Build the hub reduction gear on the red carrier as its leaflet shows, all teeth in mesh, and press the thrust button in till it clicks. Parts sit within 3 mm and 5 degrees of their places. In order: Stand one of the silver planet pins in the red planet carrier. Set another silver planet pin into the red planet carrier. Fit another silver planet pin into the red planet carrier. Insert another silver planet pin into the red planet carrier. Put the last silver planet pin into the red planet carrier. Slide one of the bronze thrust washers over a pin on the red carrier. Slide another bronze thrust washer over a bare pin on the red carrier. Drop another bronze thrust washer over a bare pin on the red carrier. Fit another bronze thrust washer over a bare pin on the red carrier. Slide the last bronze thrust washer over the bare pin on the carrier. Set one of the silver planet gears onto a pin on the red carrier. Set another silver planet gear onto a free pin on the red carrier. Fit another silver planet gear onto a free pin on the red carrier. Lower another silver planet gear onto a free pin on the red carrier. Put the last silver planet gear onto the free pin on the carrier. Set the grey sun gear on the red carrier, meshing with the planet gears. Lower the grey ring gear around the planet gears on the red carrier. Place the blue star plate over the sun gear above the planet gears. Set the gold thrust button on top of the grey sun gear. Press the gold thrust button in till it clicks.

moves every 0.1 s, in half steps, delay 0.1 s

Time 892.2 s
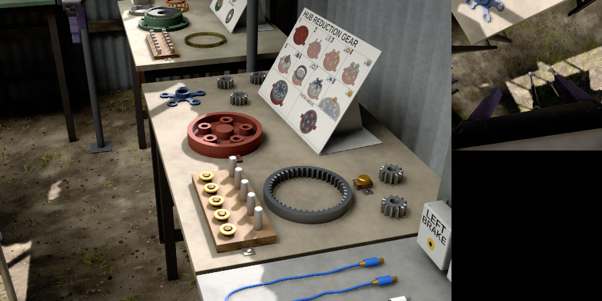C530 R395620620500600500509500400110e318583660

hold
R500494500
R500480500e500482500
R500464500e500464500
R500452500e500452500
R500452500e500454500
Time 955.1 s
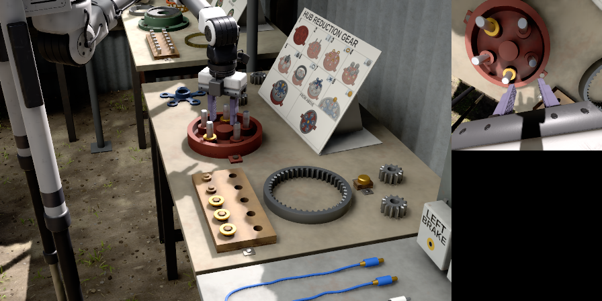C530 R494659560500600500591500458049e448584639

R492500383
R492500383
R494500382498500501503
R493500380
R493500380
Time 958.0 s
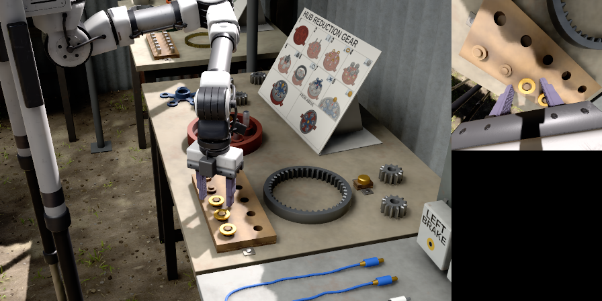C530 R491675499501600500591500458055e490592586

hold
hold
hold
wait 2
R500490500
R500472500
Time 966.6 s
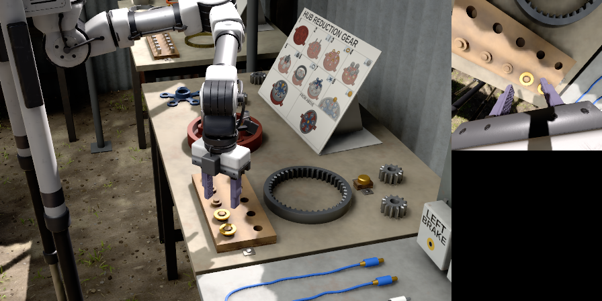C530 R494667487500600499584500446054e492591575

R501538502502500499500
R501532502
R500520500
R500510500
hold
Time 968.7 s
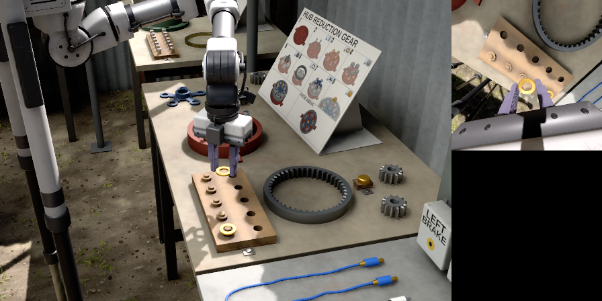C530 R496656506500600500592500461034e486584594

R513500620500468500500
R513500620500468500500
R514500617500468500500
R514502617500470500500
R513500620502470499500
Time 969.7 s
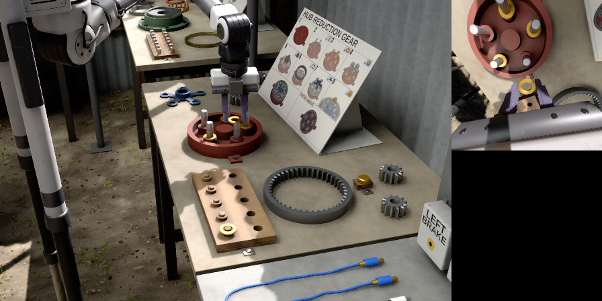C530 R502656562500600500599500510034e454582634

R504518542502486499500
R501516519
R500508506500498500500
hold
hold
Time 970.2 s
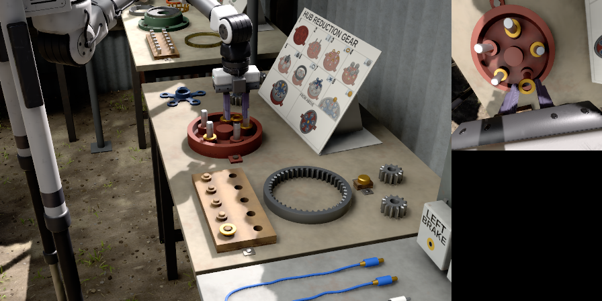C530 R503659570500600500598500519034e447583639

hold
R502512499
R503524501
R503536501
R500540500
R500538500
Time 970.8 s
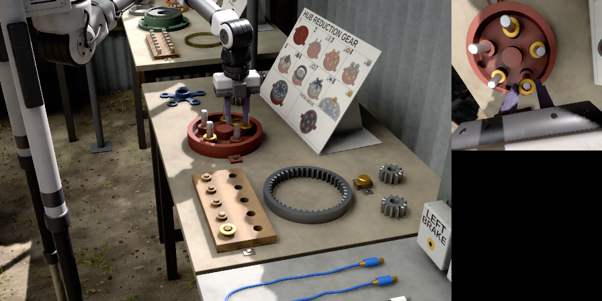C530 R503664570500600500598500519034e448585639

R498536501
R500532500
R500530500
R500522500
R500514500
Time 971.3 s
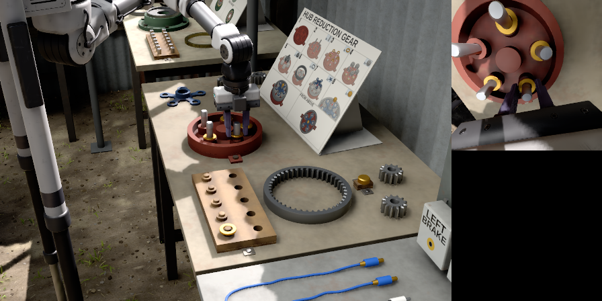C530 R503673570500600500598500519034e450590639

R500506500
Re499508503
hold
hold
R500500500
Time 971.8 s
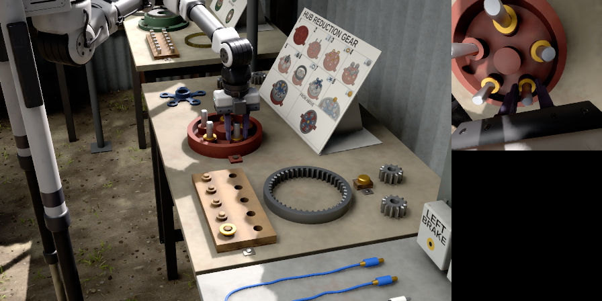C530 R503674570500600500598500519034e450591639

hold
hold
hold
R500500500500500500510
R500500500500500500507
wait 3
R500486500
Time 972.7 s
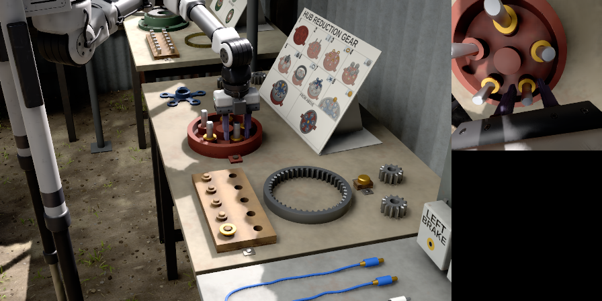C530 R503674570500600500598500519041e450591639

R500468500
R500446500
R499436498
R498442477
R497458449500500500503
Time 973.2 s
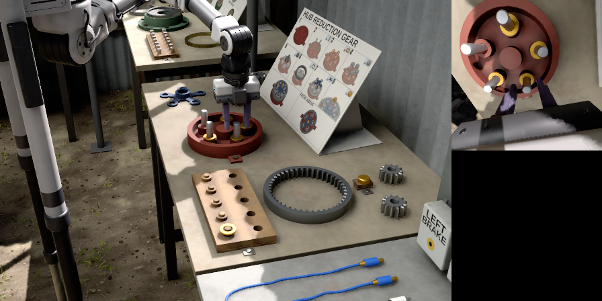C530 R503663570500600500598500519041e449585638

R495476416
R495490395500500500505
R492498383
R493500380500500500506
R492500381
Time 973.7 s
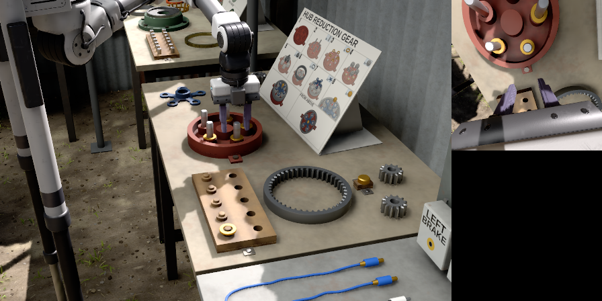C530 R502659549500600500598500519046e462583628

R492500381
R492500381
R492500381498500501504
R492500381
R494500382
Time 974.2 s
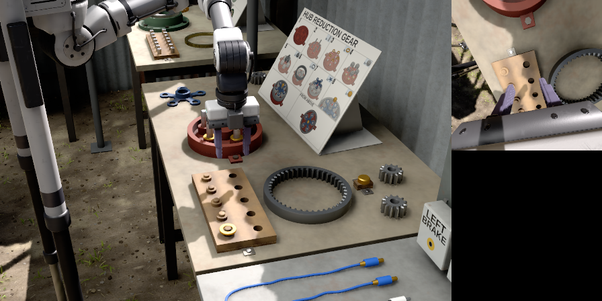C530 R500659519500600501598500519051e481583605

R494500382
R492500383500500500503
R491502385
R493508391
R495520412
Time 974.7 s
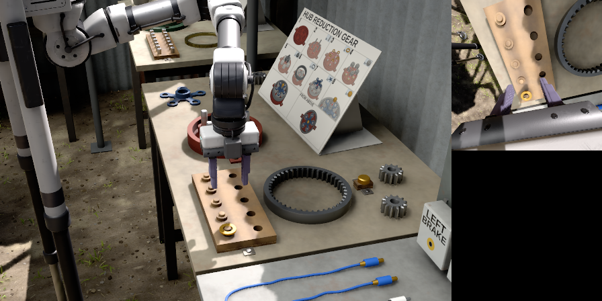C530 R498659486499600501598501519054e492586571

R497532437497500499500
R499534466
R499526486
R500516496
R500506500
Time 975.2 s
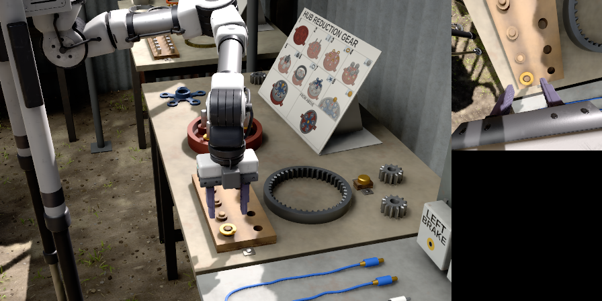C530 R498666474499600500598500519054e493590562

hold
hold
R500510500
R500522500
R500534500
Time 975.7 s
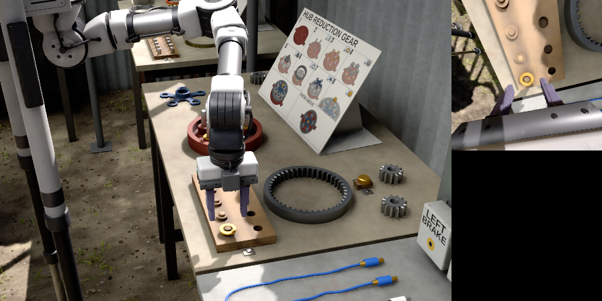C530 R498667474500600500598500519054e493590562

R501536502
R501530502
R500520500
hold
hold
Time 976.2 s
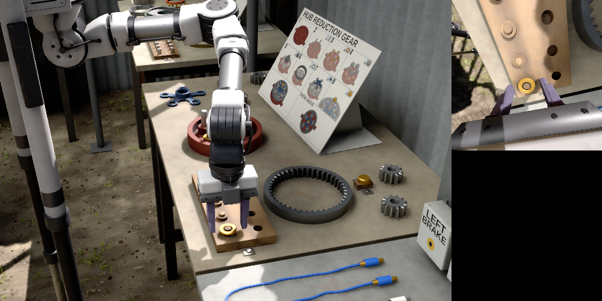C530 R498674474500600500598500519054e494594562

hold
R500500500499500498469
hold
hold
hold
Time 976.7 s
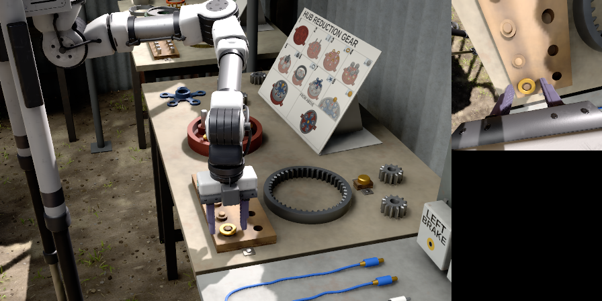C530 R498675474500600500598500519054e494594562

hold
hold
hold
hold
R500490500
R500472500
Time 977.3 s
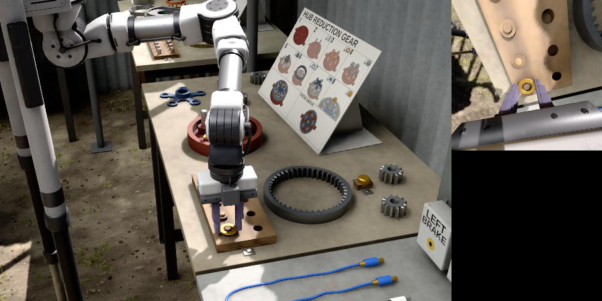C530 R498675474500600500598500519032e494594562

R500446504
R497420514
R494418539501496502500
R490436573501488502500
R488464599501482502500
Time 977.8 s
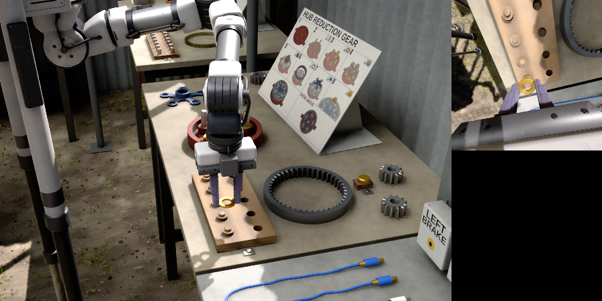C530 R496658482500600500597500523032e492584571

R485486614502480499500
R484498616503480501500
R482502619501482502500
R484502618501482502500
R484500618500482500500
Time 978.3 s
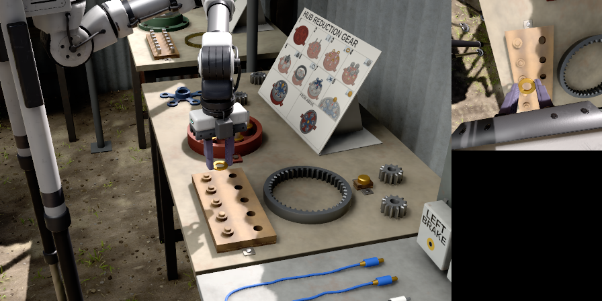C530 R493656508500600500593500537032e485580593

R484500618500480500500
R482500619501480502500
R484500618501482502500
R484500618503482501500e411500595
R484502618502482499500
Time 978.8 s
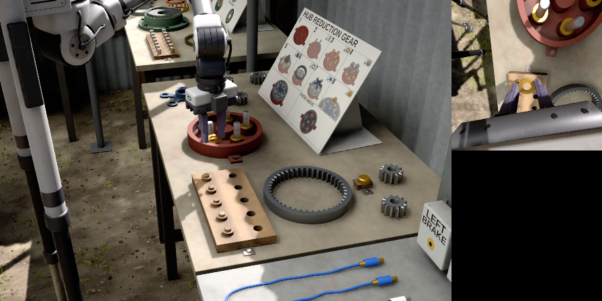C530 R488656538500600499586500552032e467577621

R484502618500482500500
R484500618500482500500
R484500618501480502500
R485500614503482501500
R486502607502484499500
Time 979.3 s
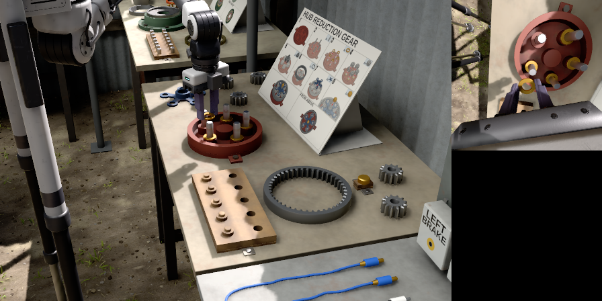C530 R484656568500600500576500565032e439578641

R487506593502488499500
R489510575500488500500
R494514550501490502500
R498516527
R500512511
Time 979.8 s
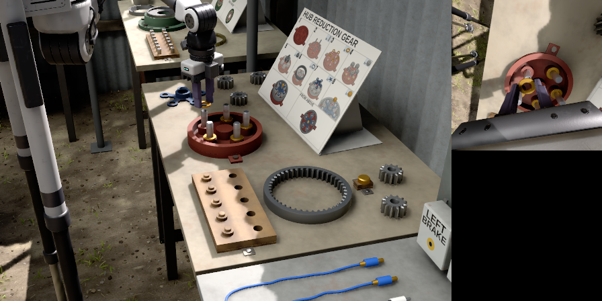C530 R481658588500600500568500573032e418580648

R500506504
hold
hold
hold
R498512501499500498500
R496524501
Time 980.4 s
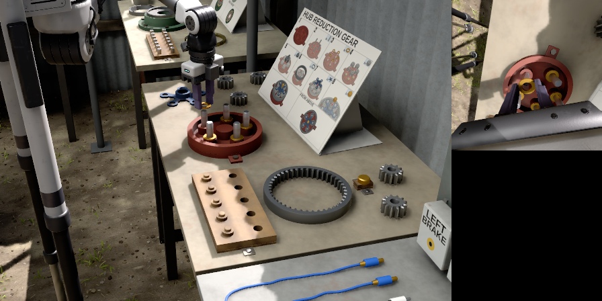C530 R481659588500600500568500573032e417580648

R496534501
R500540500
R500540500
R500536500
R500532500
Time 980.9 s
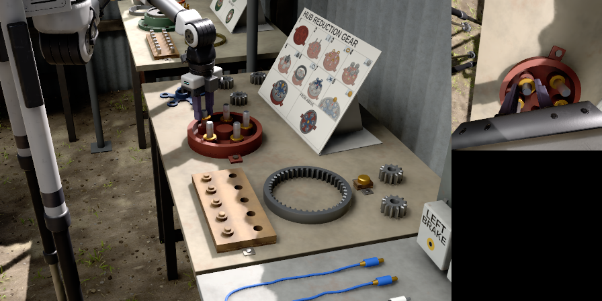C530 R481669589500600500568500573032e419584649

R500530500
R500522500
R500514500
hold
R498504501
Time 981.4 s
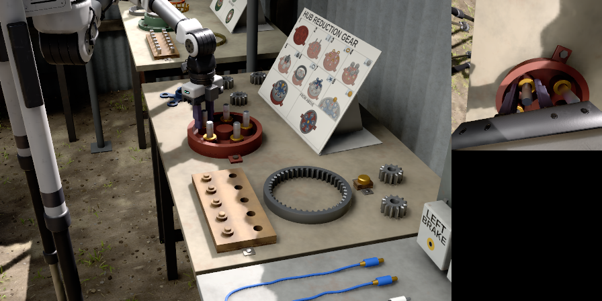C530 R481674588501600500568500573032e420588650

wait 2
R500502500500500500510
R500496500500500500509
R500480500
R500462500
R500444500
R503436503500500500505
R514444525500506500500
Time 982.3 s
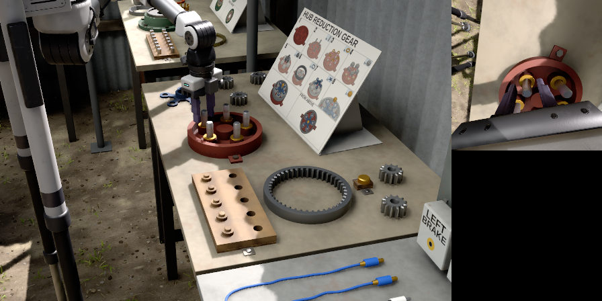C530 R481666588501600500568500573041e418582649

R527462552500514500511
R539480582500518500500
R548492599500518500512
R551498607500520500500
R552500609502522499507
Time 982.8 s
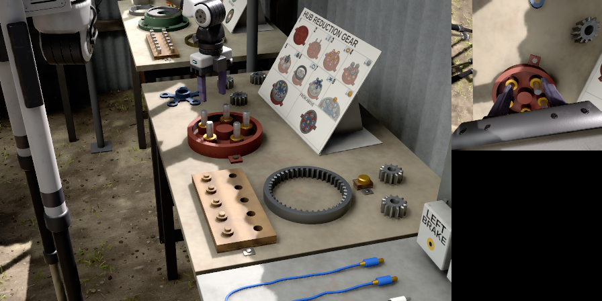C530 R488658603501600499576500565060e412582649

R552500609502524499500
R553500606502524499507
R550508601503522501500
R544516590503520501500
R533530567500516500500
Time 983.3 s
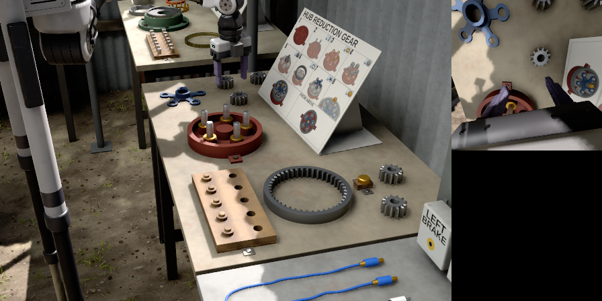C530 R501659630500600499587500549074e414587650

R522536545502510499500
R513534521
R506524509502502499503
R501512502
hold
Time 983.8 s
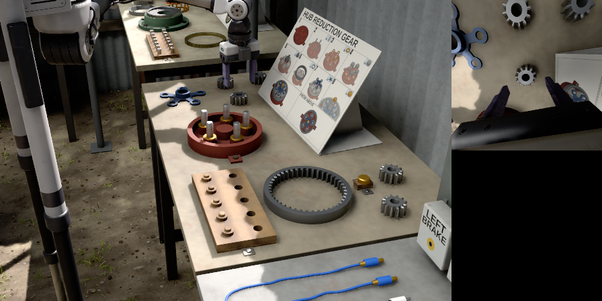C530 R506666641500600500591500542074e418592651

hold
R500500500500500500503
hold
hold
R498516501500502500500
R496530501500504500500
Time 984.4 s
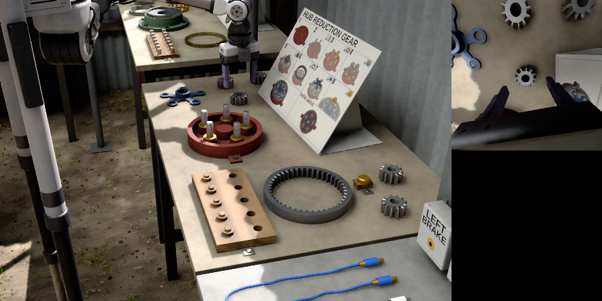C530 R506667641500600500591500541077e418592651

R496542501500504500500
R497544503500504500500
R498544501
R500538500
R502524499
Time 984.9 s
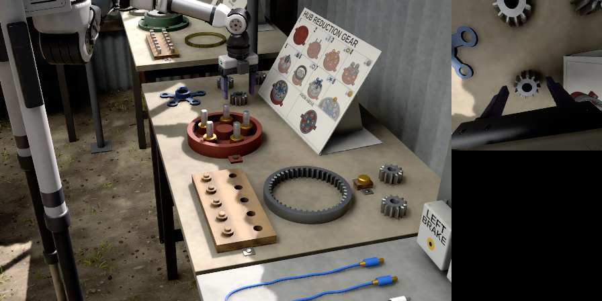C530 R505677641500600500592500539077e418597651

R500514500
R500506500
hold
R500500500
R500500500500500500464
hold
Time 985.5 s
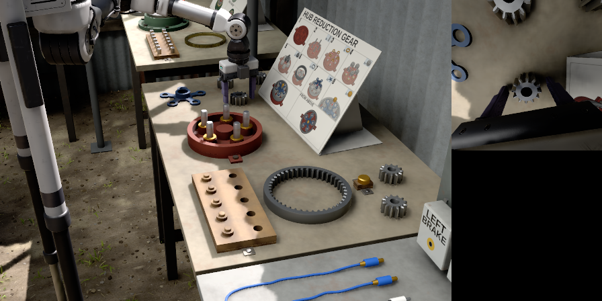C530 R505680641500600500592500539077e418599651

hold
hold
hold
hold
R500496500
R500480500
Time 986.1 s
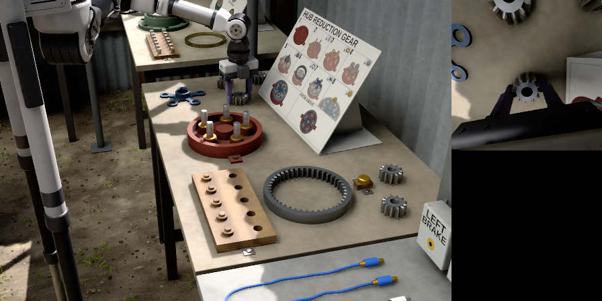C530 R505680641500600500592500539053e418599651

R500458500
R500424500e493468498
R499398496
R490394480
R479410459500498500500
